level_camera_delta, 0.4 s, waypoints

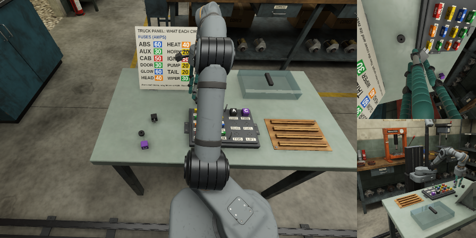R 73 542 544, -10 97 -21, 74 -7 -67, 32. Base. Head 2 54. Camera 646, 0 81 59, 100 0 0

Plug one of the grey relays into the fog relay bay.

R565482440514479551491 B500500500 E499500
